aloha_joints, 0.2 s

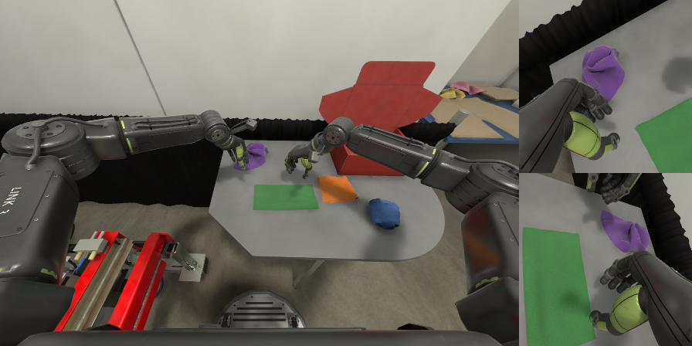R joints 78 43 -85 91 83 -58 -4, 534 -144 879, -8 -10 -99, 62 77 -12, 42, tips 15 18 124, 21 76 126, 4 76 125, -13 76 121, -28 78 109. L joints 93 28 -105 84 79 -52 65, 567 55 893, -23 -25 -94, -97 6 22, 29, tips 15 -25 124, 21 -69 125, 4 -69 125, -12 -70 122, -28 -71 109. Torso joints 392. Base. Head 0 48. Camera 103 -1 1359, 67 0 -74, 0 -100 0
[1.626, 0.487, -1.826, 1.474, 1.385, -0.915, 1.142, 0.30, 0.015, -0.025, 0.124, 0.021, -0.069, 0.125, 0.004, -0.069, 0.125, -0.012, -0.070, 0.122, -0.028, -0.071, 0.109, 1.370, 0.742, -1.480, 1.585, 1.450, -1.004, -0.062, 0.44, 0.015, 0.018, 0.124, 0.021, 0.076, 0.126, 0.004, 0.076, 0.125, -0.013, 0.076, 0.121, -0.028, 0.078, 0.109, 0.392, 0.000, 0.000, 0.000, -0.001, 0.837]

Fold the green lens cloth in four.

[1.626, 0.487, -1.826, 1.474, 1.385, -0.915, 1.141, 0.31, 0.015, -0.025, 0.124, 0.021, -0.069, 0.125, 0.004, -0.069, 0.125, -0.012, -0.070, 0.122, -0.028, -0.071, 0.109, 1.343, 0.740, -1.463, 1.583, 1.508, -0.989, -0.210, 0.45, 0.015, 0.018, 0.124, 0.021, 0.076, 0.126, 0.004, 0.076, 0.125, -0.013, 0.076, 0.121, -0.028, 0.078, 0.109, 0.392, 0.000, 0.000, 0.000, -0.001, 0.837]
